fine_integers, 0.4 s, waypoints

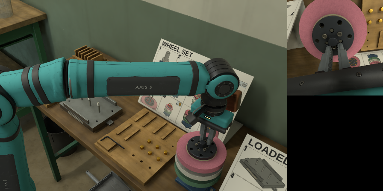R 398 -523 1008, 0 0 -100, 21 98 0, 13. Base. Camera -211 -608 1644, 70 34 -62, 44 -90 0
39804,-52270,100825,3298,31230,1,1315,0,0,0

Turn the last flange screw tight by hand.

39818,-51974,100789,-4554,31053,-70,815,15,13,0
